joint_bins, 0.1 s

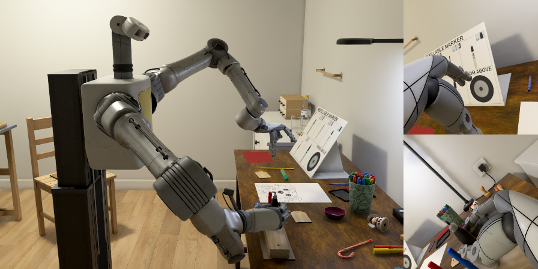R joints 51 67 -102 110 -74 -49 -132, 543 -139 111, 33 93 -16, 94 -33 2, 18, tips 16 32 134, 27 65 135, 8 66 135, -11 63 130. L joints 104 69 -127 114 -152 66 -45, 653 396 161, 41 11 -91, -73 -56 -39, 104, tips 9 10 133, 26 -113 135, 7 -113 135, -11 -44 71. Torso joints 673. Base. Camera 367 -1306 622, -4 97 -23, 100 4 -1

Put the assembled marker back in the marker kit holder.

127 132 128 128 124 129 132 44 128 127 128 128 128 128 128 129 128 128 128 128 128 128 128 128 128 128 128 255 128 128 128 128 128 128 128 128 128 128 128 128 128 128 128 128
